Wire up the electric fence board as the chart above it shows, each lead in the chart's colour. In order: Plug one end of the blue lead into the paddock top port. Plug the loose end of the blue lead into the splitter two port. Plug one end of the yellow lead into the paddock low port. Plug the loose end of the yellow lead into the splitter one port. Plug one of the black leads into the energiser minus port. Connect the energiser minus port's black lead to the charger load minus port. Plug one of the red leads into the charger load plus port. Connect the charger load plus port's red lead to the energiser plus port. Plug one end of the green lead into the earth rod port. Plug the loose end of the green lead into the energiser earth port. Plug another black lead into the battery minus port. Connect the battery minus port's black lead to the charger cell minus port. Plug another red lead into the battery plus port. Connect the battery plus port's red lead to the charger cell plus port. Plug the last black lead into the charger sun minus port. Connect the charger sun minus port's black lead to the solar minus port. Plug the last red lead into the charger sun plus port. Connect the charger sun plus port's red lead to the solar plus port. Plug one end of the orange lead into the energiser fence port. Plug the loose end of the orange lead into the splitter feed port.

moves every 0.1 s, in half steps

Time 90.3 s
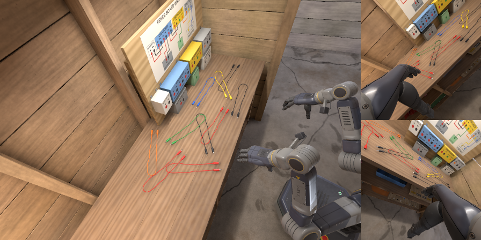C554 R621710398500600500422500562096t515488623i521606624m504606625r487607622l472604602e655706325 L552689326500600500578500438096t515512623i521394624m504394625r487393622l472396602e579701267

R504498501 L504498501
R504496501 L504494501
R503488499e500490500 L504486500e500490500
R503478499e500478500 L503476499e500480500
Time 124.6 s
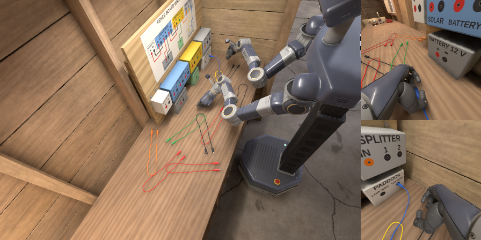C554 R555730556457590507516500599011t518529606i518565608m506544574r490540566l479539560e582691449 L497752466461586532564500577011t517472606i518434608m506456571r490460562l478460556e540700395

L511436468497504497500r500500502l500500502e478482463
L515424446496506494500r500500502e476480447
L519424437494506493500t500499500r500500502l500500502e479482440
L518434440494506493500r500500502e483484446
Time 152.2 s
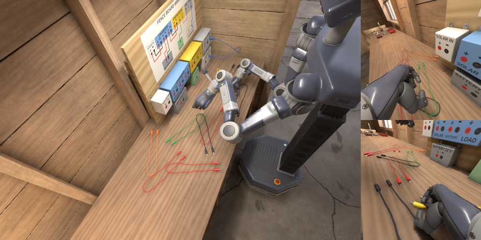C554 R556757477505586449401497485009t517529606i518564607m507544574r490540566l479540559e627728452 L494713431468590529568500573010t517471606i518434608m506456574r490460566l479461560e532688361

R513504501
R519504501i499501501
R523506501e509500499
R523508501i499501500
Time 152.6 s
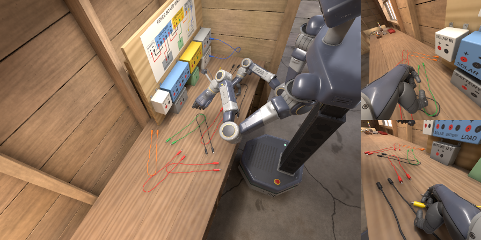C554 R559758477507586449401499485010t517529606i517565609m507544574r490540566l479540559e629729452 L494714431468590529568500573010t517471606i518434608m506456574r490460566l479461560e532688361

R522506500
R519506501i500500498
R514506502i500499498
Rt500498501
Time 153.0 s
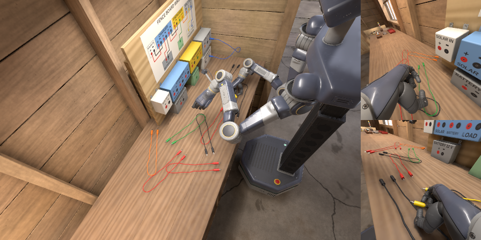C554 R562759477507586449401500485008t518532605i517566608m507544574r490540566l479540559e633729453 L494713431468590529568500573010t517471606i518434608m506456574r490460566l479461560e532688361

R504504501t499496502l500499501
hold
Rl501499501
Rt498495502
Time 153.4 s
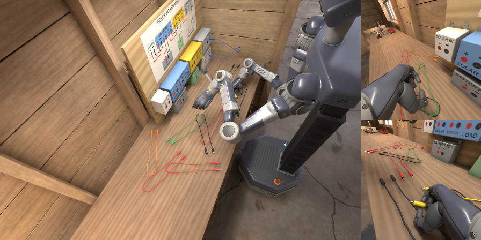C554 R562759477507586449401500485008t519531605i517565608m507544574r490540566l479539560e632729453 L494713431468590529568500573010t517471606i518434608m506456574r490460566l479461560e532688361

Rt499500502i501496500
Rt499502501i501495500
Rl500501500
R503504499t499502501i500501500
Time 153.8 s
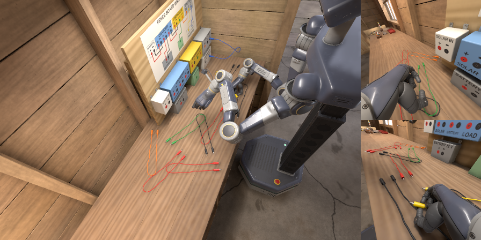C554 R563759477507586449401500485005t519532605i518561608m507544574r490540566l479539560e632729453 L494713431468590529568500573010t517471606i518434608m506456574r490460566l479461560e532688361

Rt499502501
Rt499502501
Rt499499500i500497499l500500499
Rt500502498i501493497m500500498r500500498l500500498
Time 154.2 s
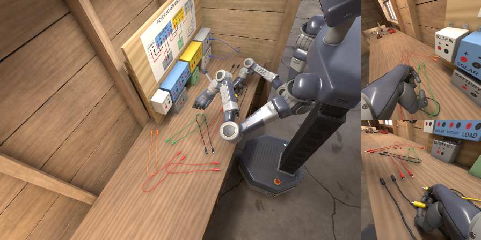C554 R563759478507586449401500485005t519534606i518563608m507544574r490540566l479539560e633729453 L494713431468590529568500573010t517471606i518434608m506456574r490460566l479461560e532688361

Rt500507497i502489496m500500497r500500497l500500497
Rt500510496i502489495m500500497r500500497
Rt500510496m500500497r500500497l501500497
Rt500510496i501491496m500500497r500500497
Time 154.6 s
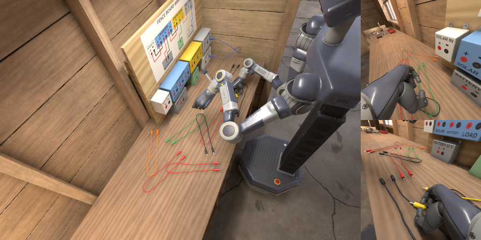C554 R563759478507586449401500485001t519535605i519558606m507544570r490540562l479539557e633729453 L494713431468590529568500573010t517471606i518434608m506456574r490460566l479461560e532688361

Rt500510496m500500497r500500497l501500498
Rt500510496m500500497r500500497l500500498
Rt500510495i502490495m500500497l500500498
Rm500500497r500501497l500500498
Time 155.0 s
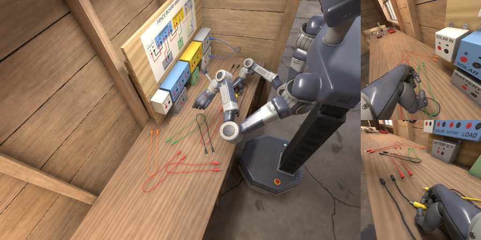C554 R563759478507586449401500485000t519536605i519558607m507544566r490540559l479540554e633729453 L494713431468590529568500573010t517471606i518434608m506456574r490460566l479461560e532688361

hold
R501502498t500511495m500501498l500501498
R501496498
R501486498m500501498r499501499
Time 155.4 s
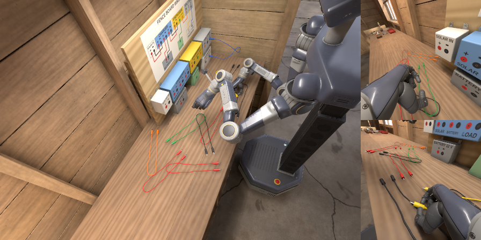C554 R563759478508586449401500485001t519536606i519558607m507545564r491541557l479540552e632729453 L494714431468590529568500573010t517471606i518434608m506456574r490460566l479461560e532688361

R501474498t500509496i502491496l500501499
R503462499500502500500r499501499
R504446501500508500500r500502499
R507428505500514500500
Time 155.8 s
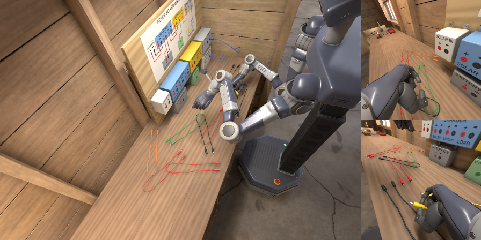C554 R563749478506586449401500489001t519536606i520558608m507545563r490543556l478541551e630729452 L494713431468590529568500573010t517471606i518434608m506456574r490460566l479461560e532688361

R510404513500526500500e466488484
R513386520500538500500e454482481
R517378526498546499500e443476486
R517384526498546499500t500511494i501489494e437472492
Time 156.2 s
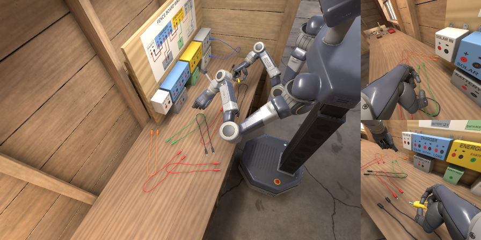C554 R565724483490586449402500519001t519536606i520558608m507545562r490543556l478541551e622725449 L494713431468590529568500573010t517471606i518434608m506456574r490460566l479461560e532688361

R513414522500536500500e446478500
R508444516500524500500t500512494e475496518
R505458515500518500500e505516545
R505460515500518500500e522528567
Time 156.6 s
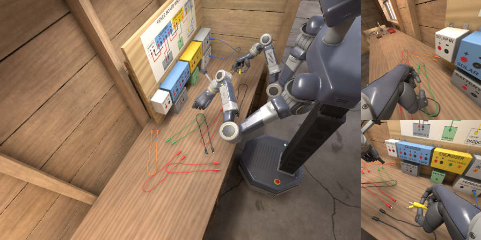C554 R566711486481586453407500537001t519536606i520558608m507545562r490543556l478541551e616724453 L494714431468590529568500573010t517471606i518434608m506456574r490460566l479461560e532688361

R505460515499518502500e527526578
R504460523499524502500e520518579
R495456539497532501500e503506583
R486454555498540499500e491496587
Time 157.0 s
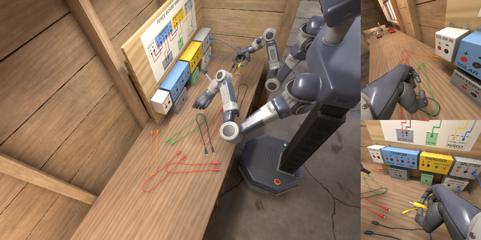C554 R565702493471586457417500556001t519536606i520558608m507545562r490543556l478541551e619728470 L494713431468590529568500573010t517471606i518434608m506456574r490460566l479461560e532688361

R475466578500546500500e480488565
R463482597500550500500e472484538
R455492607500550500500
R451496610502550501500
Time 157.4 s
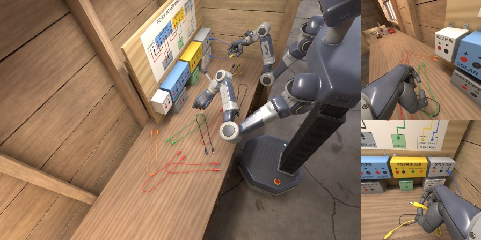C554 R555699515458586470443501582001t519536606i520558608m507545562r490543556l478541551e613724481 L494714431468590529568500573010t517471606i518434608m506456574r490460566l479461560e532688361

R451502610502552501500
R455508607502552501500
R463526597502554501500
R472548586502554501500
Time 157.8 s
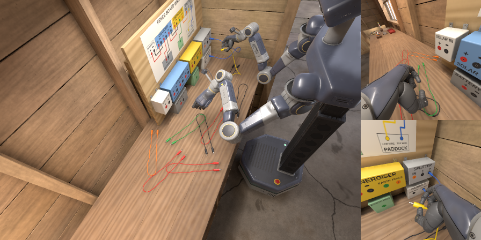C554 R545703538450586488478501598001t519536606i520558608m507545562r490543556l478541551e608721483 L494714431468590529568500573010t517471606i518434608m506456574r490460566l479461560e532688361

R484576567502554501500
R494598552502554501500
R501614541502554501500
R501620535502552501500
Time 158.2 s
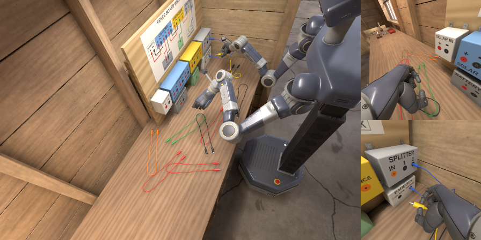C554 R544724550449586509518500598001t519536606i520558608m507545562r490543556l478541551e614725479 L494713431468590529568500573010t517471606i518434608m506456574r490460566l479461560e532688361

R488618536500546500500
R470610542500540500500
R449582540502526501500
R438552535500514500500
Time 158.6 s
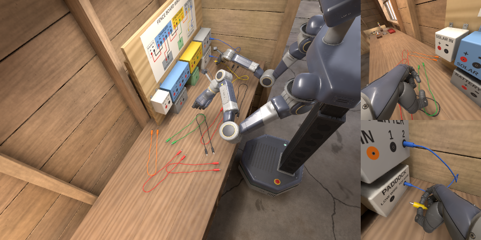C554 R535745560453586521541500591001t519536606i520558608m507545562r490543556l478541551e612724478 L494714431468590529568500573010t517471606i518434608m506456574r490460566l479461560e532688361

R441528528500506500500
R454516523
R471508514
R484502507500502500500
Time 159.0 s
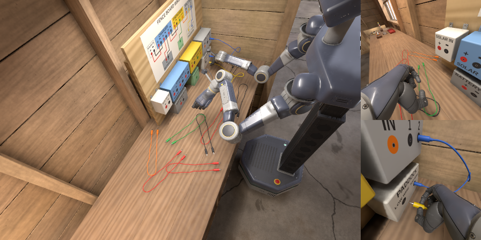C554 R526748564454586522543500590001t519536606i520558608m507545562r490543556l478541551e603718483 L494713431468590529568500573010t517471606i518434608m506456574r490460566l479461560e532688361

R495500502
R499500502
hold
hold
hold
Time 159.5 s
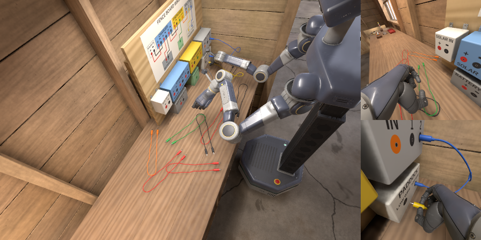C554 R525749565454586523544500590001t519536606i520558608m507545562r490543556l478541551e602717484 L494713431468590529568500573010t517471606i518434608m506456574r490460566l479461560e532688361

R496500499499508497500
R490502498497516497500
R487498499
R490496503499504497500
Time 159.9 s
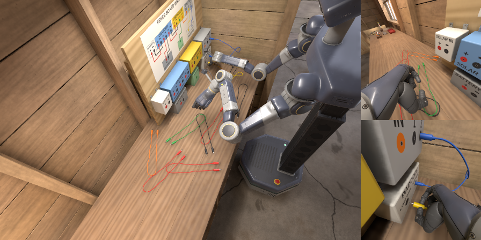C554 R524749565457587525550500587001t519536606i520558608m507545562r490543556l478541551e598714485 L494714431468590529568500573010t517471606i518434608m506456574r490460566l479461560e532688361

R494496504
R496496505
R497496503
R497494503
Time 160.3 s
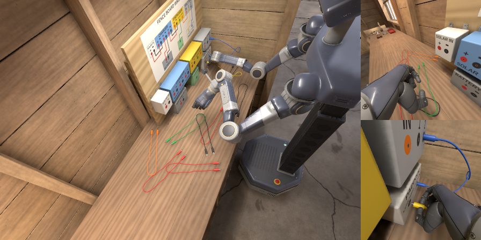C554 R522749566458587525551500586001t518536606i520558608m507545562r490543556l478541551e596712486 L494713431468590529568500573010t517471606i518434608m506456574r490460566l479461560e532688361

R497494501
R497494501
hold
hold
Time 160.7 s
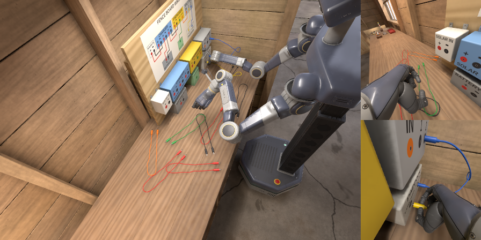C554 R522748566458587525551500586001t517536606i520558608m507545562r490543556l478541551e596711487 L494713431468590529568500573010t517471606i518434608m506456574r490460566l479461560e532688361

hold
hold
hold
R496496500t504519488i503482487m500500501r500499501l500500501
R488496502t505527479i505474478
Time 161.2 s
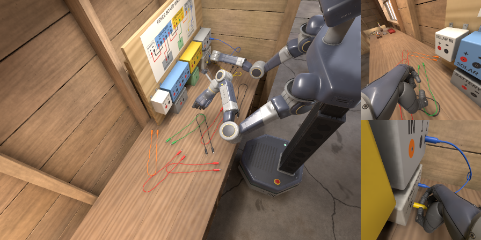C554 R521748566458587525551500586000t517536606i519558608m507545563r490543556l478541551e595711487 L494713431468590529568500573010t517471606i518434608m506456574r490460566l479461560e532688361

R484496502t506528478i506473477
R482496501t506529477r500501499
R480494503t506528478l500500499
R478494502m500500499
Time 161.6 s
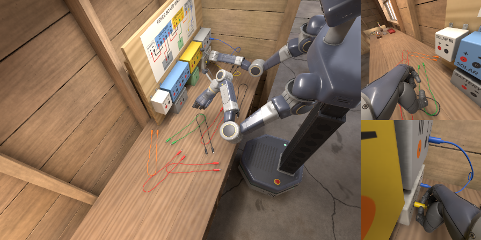C554 R519748566459588525551500586000t517539605i518560608m507545563r490543556l478541551e593708488 L494713431468590529568500573010t517471606i518434608m506456574r490460566l479461560e532688361

R480494501t506526479i508471476
R485492500501498503500
hold
hold
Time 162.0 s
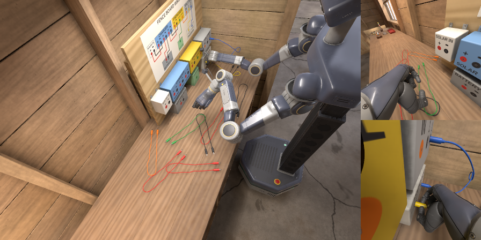C554 R518748567458587525551500586000t516539605i518561608m507545562r490543556l478541551e592707489 L494713431468590529568500573010t517471606i518434608m506456574r490460566l479461560e532688361

R496494500
R506496500
R511496500
R513496499
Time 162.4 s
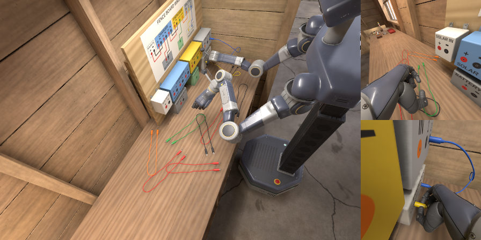C554 R519748566457587524550500587000t517539605i518560608m507545562r490543556l478541551e594709488 L494714431468590529568500573010t517471606i518434608m506456574r490460566l479461560e532688361

Rt505526479
R511496500
hold
hold
R504496500500500500500 B500500500
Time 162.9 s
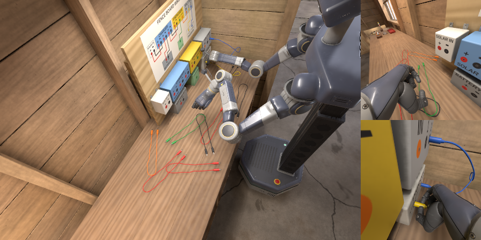C554 R519748566457587524550500587000t518539606i518560608m507545562r490543556l478541551e594710487 L494714431468590529568500573010t517471606i518434608m506456574r490460566l479461560e532688361

hold
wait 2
R503498499500500500500
hold
hold
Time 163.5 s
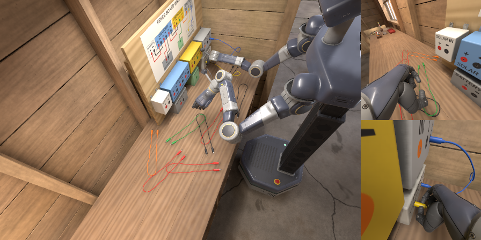C554 R519748566458587524549500587000t518539606i518560608m507545562r490543556l478541551e594709488 L494713431468590529568500573010t517471606i518434608m506456574r490460566l479461560e532688361

hold
Rt504525479i507471478
Rt501513491i503484491
Rt500499500i500499500
Rt500498500i499502500
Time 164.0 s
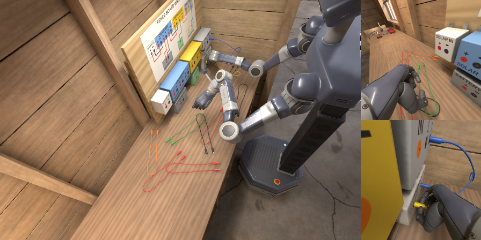C554 R519748567458587524549500587000t517538606i519560609m507545562r490543556l478541551e594709488 L494713431468590529568500573010t517471606i518434608m506456574r490460566l479461560e532688361

Rt501497500i499503500
Rt500497500i499504500
Rt500492502i499506499m500499503r500498502l501499502
Rm500499506r500499504l500499503
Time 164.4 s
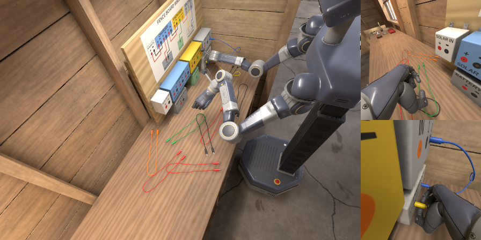C554 R519748566457587524549500587008t518532607i517566608m507544564r490542557l478541552e594709488 L494714431468590529568500573010t517471606i518434608m506456574r490460566l479461560e532688361

Rt500495500i500501499r500498507l501498506
Ri500498500m500500506l500500504
Rm499500506r500500504l501500502
R506494500r500500502l500500502
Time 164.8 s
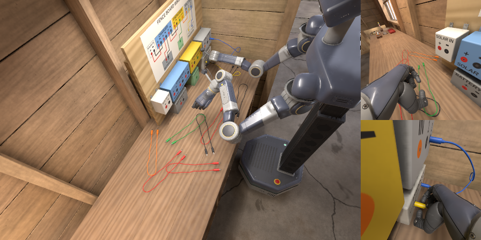C554 R519748566458587524549500587011t518529606i517565608m506544572r490541563l478540556e594709488 L494714431468590529568500573010t517471606i518434608m506456574r490460566l479461560e532688361

R511486500500502500500m500500503r500500502
R516476498
R517470494502498501500m500500501r500500502l501500502
R526468484501492503500r500499501
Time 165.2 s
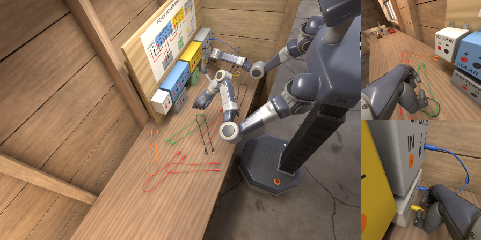C554 R522743566457587524549500587011t518529606i517565608m506544574r490541565l479539559e595711486 L494714431468590529568500573010t517471606i518434608m506456574r490460566l479461560e532688361

R540468471501484503500r500499501
R553474454500472504500
R563484441501458507500
R565490436503450510500
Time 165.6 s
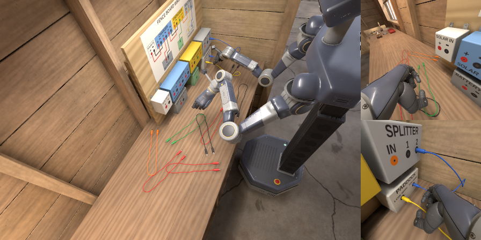C554 R533739555449585513526501597010t518529606i517565608m506544574r490540566l479539559e609722479 L494714431468590529568500573010t517471606i518434608m506456574r490460566l479461560e532688361

R562492432503448510500
R559494433501448509500
R559496433500448511500
R559496433498448510500
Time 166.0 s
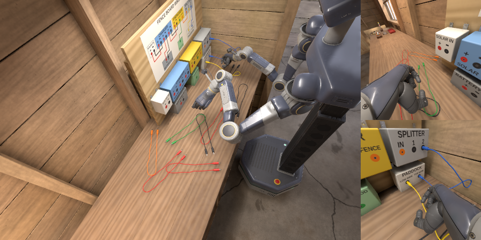C554 R546738539442581492487500599011t518529606i517565608m506544574r490540566l479539559e632731473 L494714431468590529568500573010t517471606i518434608m506456574r490460566l479461560e532688361

R559496435498448510500
R557496434498446510500
R557496434496446509500
R555496434494448509500
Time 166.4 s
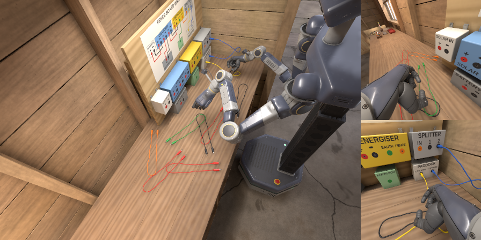C554 R558737524445577468450500587011t518529606i517565608m506544574r490540566l479539559e648732467 L494713431468590529568500573010t517471606i518434608m506456574r490460566l479461560e532688361

R552498435493448508500
R541498437495446507500
R525500439497446501500
R499504444501448496500
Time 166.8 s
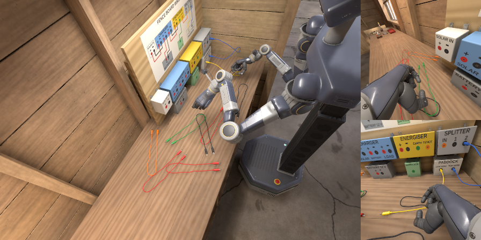C554 R566736509459575447421500561011t518529606i517565608m506544574r490540566l479539559e651732465 L494713431468590529568500573010t517471606i518434608m506456574r490460566l479461560e532688361

R473504448507448494500
R452506453514448493500
R437508457518450492500
R429510456520452493500
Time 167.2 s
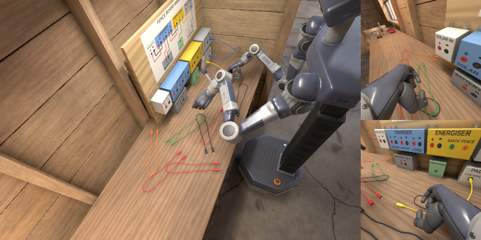C554 R556738499485582445404500527011t518529606i517565608m506544574r490540566l479539559e639732471 L494714431468590529568500573010t517471606i518434608m506456574r490460566l479461560e532688361

R429510456522454494500
R436514461520458497500
R446522468517462500500
R466530478511474500500
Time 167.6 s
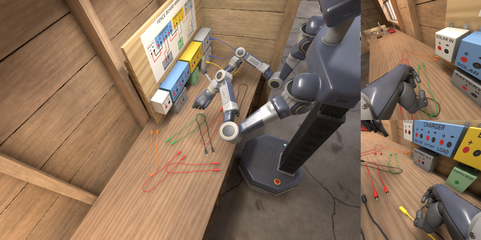C554 R543743492502589455400500496011t518529606i517565608m506544574r490540566l479539559e626729477 L494714431468590529568500573010t517471606i518434608m506456574r490460566l479461560e532688361

R487532490504488500500
R499524497
R504512500
hold
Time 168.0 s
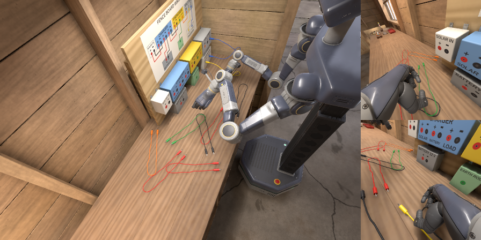C554 R542748491504590456400501493011t518529606i517565608m506544574r490540566l479539559e625729477 L494713431468590529568500573010t517471606i518434608m506456574r490460566l479461560e532688361

hold
R501498503
R501490513
R500480526
R500472539
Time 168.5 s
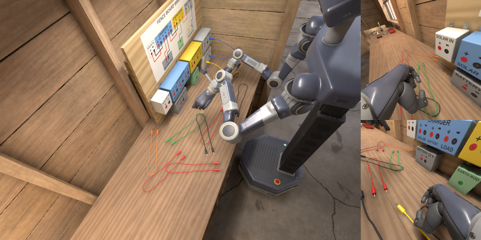C554 R542745494503590456400500493011t518529606i517565608m506544574r490540566l479539559e623729478 L494714431468590529568500573010t517471606i518434608m506456574r490460566l479461560e532688361

R500466548
R499464549
R499466545
R499474534
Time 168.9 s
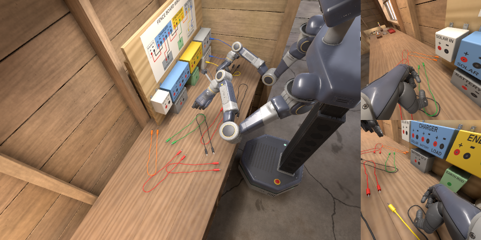C554 R541738504503590456400500493011t518529606i517565608m506544574r490540566l479539559e617725484 L494714431468590529568500573010t517471606i518434608m506456574r490460566l479461560e532688361

R500482522
R502490512
hold
hold
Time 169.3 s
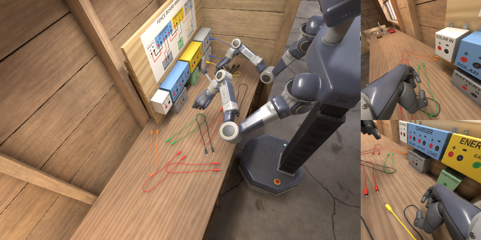C554 R541736507503590456400500493011t518529606i517565608m506544574r490540566l479539559e614724486 L494713431468590529568500573010t517471606i518434608m506456574r490460566l479461560e532688361

hold
hold
hold
R501500498
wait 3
R504504491500502500500
R505510476500508500500
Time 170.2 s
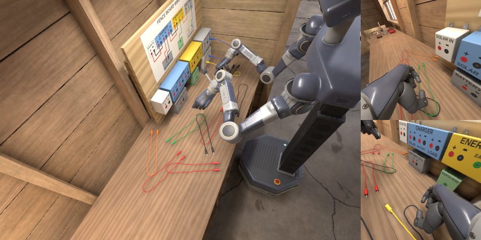C554 R541737506503590456400501494011t518529606i517565608m506544574r490540566l479539559e615724485 L494714431468590529568500573010t517471606i518434608m506456574r490460566l479461560e532688361

R511522452502518501500
R514532434501526503500
R515538424499528502500
R514540424500530500500
